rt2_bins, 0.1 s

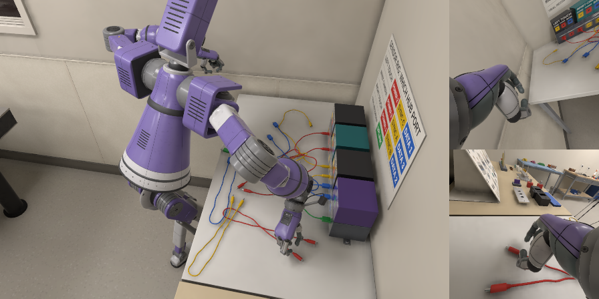R -20 -584 33, -1 -32 -95, -100 3 0, 11, tips 17 29 106, 18 65 108, 6 44 74, -10 40 66. L 428 188 188, 14 -12 -98, -77 60 -19, 7, tips 17 -31 106, 18 -63 108, 6 -43 74, -10 -40 66. Base. Camera -578 -823 1041, 52 50 -69, 67 -74 -3

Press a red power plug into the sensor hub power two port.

0 128 125 121 128 128 127 226 128 128 128 128 128 128 128 128 128 128 128 128 128 128 128 128 128 128 236 128 128 128 128 128 128 128 128 128 128 128 128 128 128 128
